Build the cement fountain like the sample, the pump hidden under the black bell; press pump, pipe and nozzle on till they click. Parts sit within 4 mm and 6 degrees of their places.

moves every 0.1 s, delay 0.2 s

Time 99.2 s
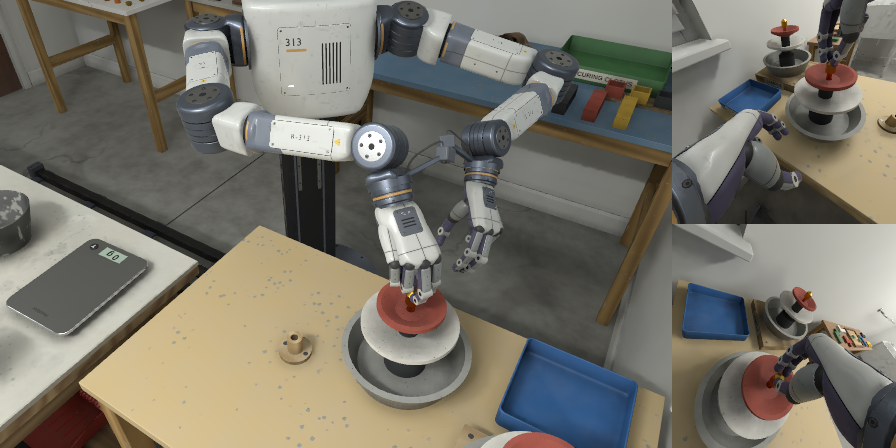C540 R531648389504600494535493406008t515536624i524558626m506559626r490540566l479539560e448610453 L555667429453587483466500594060t515491625i524416625m506416625r490460566l478461560e621624525

R500502497t501505499i499495499m499495498r500500498l500500499
R500494497i499496499r500500497l500500498e499493500
R500489498t500507498l501500497e500491500
R500490499t500507498r500501498e501493500
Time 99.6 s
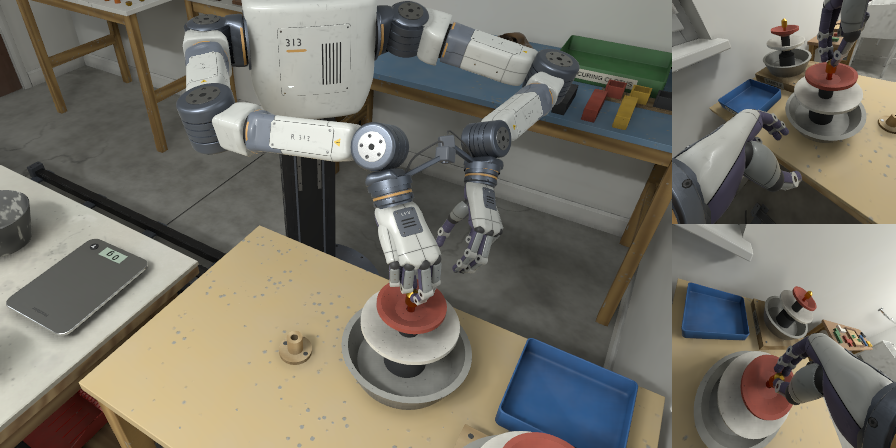C540 R531648388503600495535494406008t516535624i524556625m507559626r490540566l479539559e448610453 L555668429453587483466500594060t515491625i524416625m506416625r490460566l478461560e621624525

Rt499497501i501504501m500502501r500500502l500500502e501497500
Rl500500502
hold
Ri500501500r500500501l500500501
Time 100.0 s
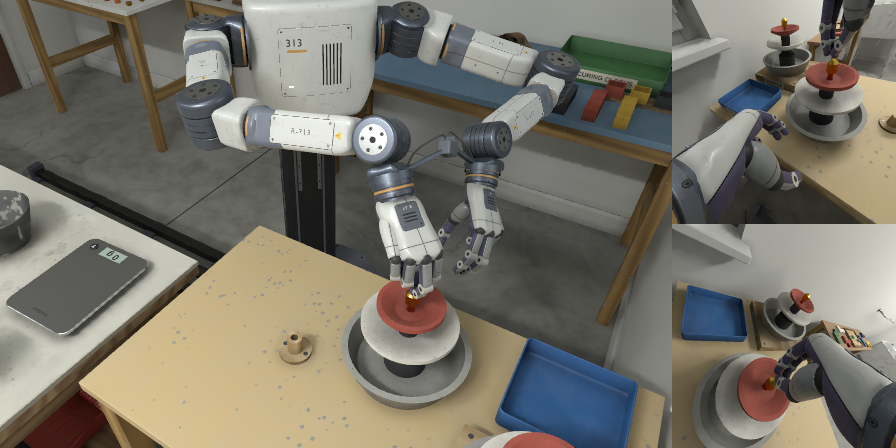C540 R531645388503600495534494406000t516540623i523555625m506555624r490541563l479539557e448608453 L555667429453587483466499594060t515491625i524416625m506416625r490460566l478461560e622624525

hold
Rt500499500i500501500m500502500
R499492501t500487500i500513500m500514500
R498482502t500479500i500521500m500522500
R492474510501500497500t500481500
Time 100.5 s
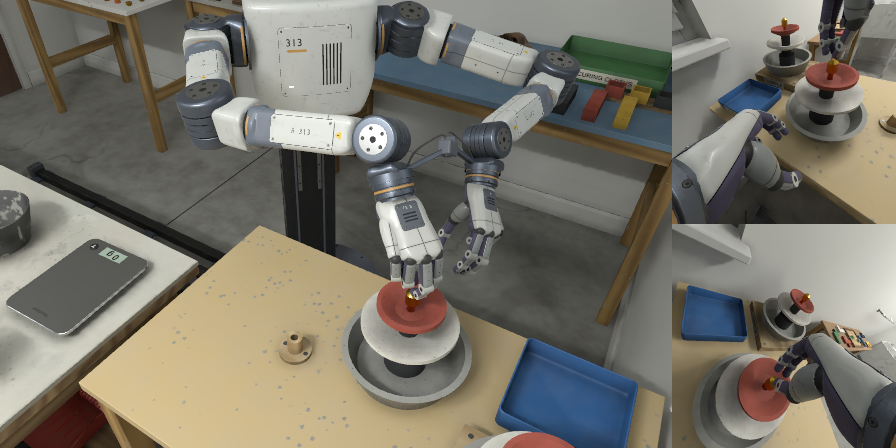C540 R531644388503600495534494406013t515533624i524561625m506561625r490540566l478539560e448607453 L555668429453587483466499594060t515491625i524416625m506416625r490460566l478461560e621624525

R483473523504500493500
R473476534507500489500e448500496
R467479542508500486500i500501500e441505498
R466481545509499486500e440507502
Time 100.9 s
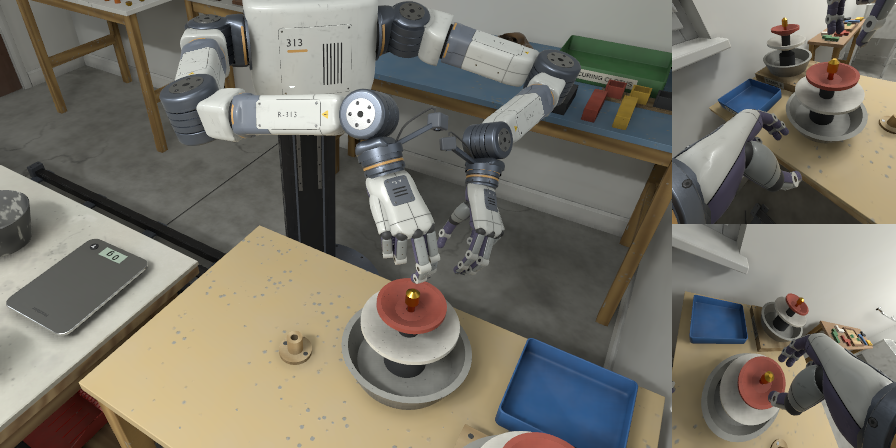C540 R527635394509600497534495406049t515515624i524579625m506579625r490540566l478539560e442605452 L555668429453587483466499594060t515491625i524416625m506416625r490460566l478461560e621624525

R466482546509499486500e444509505
R470484541508499487500e451508508
R476489532507500490500
R485493520505500494500
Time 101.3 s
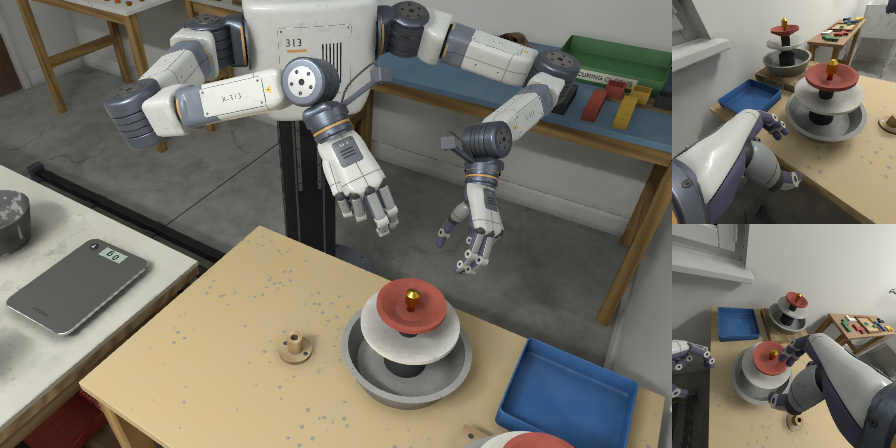C540 R515627412528596507534497406050t515514624i524579625m506580625r490540566l478539560e419607453 L555668429453587483466499594060t515491625i524416625m506416625r490460566l478461560e621624525

R494498509
hold
R501500500
hold
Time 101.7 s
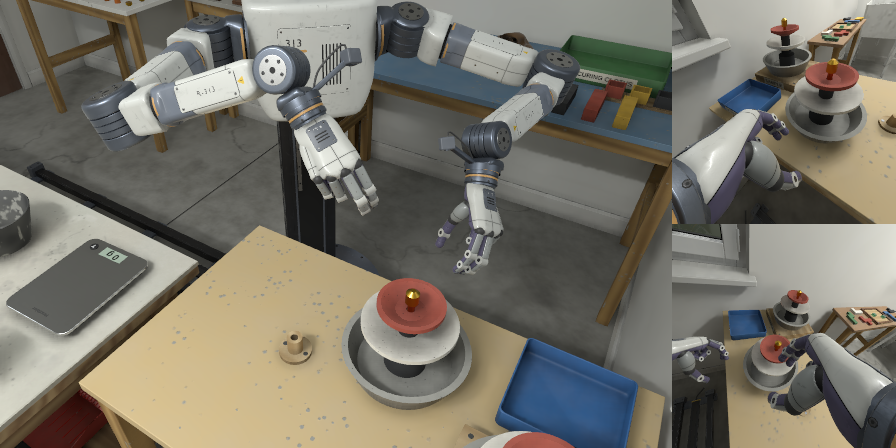C540 R510625419535593512534500406050t515514624i524579625m506580625r490540566l478539560e408609455 L555668429453587483466499594060t515491625i524416625m506416625r490460566l478461560e621624525

hold
hold
hold
hold
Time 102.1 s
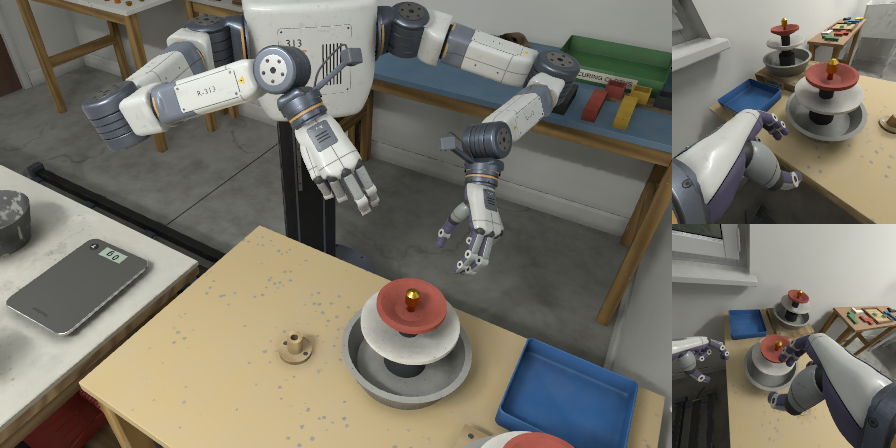C540 R510625419535593512534500406050t515514624i524579625m506580625r490540566l478539560e409609455 L555668429453587483466499594060t515491625i524416625m506416625r490460566l478461560e621624525

hold
hold
hold
hold
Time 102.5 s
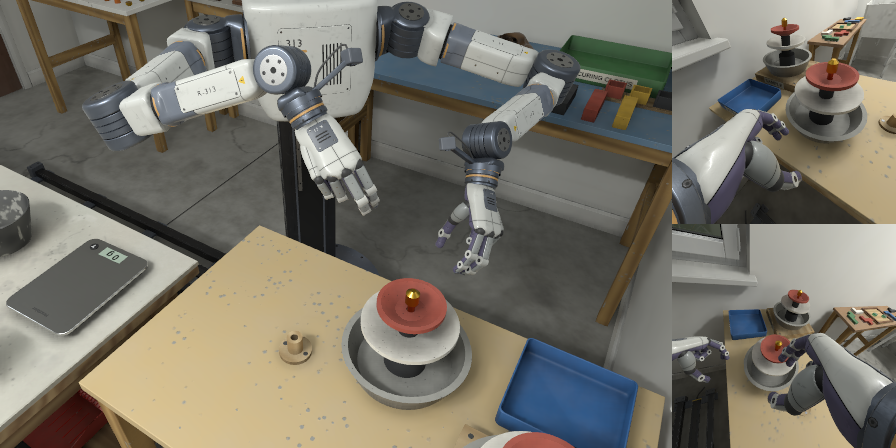C540 R510625419535593512534500406050t515514624i524579625m506580625r490540566l478539560e409609455 L555668429453587483466499594060t515491625i524416625m506416625r490460566l478461560e621624525

done
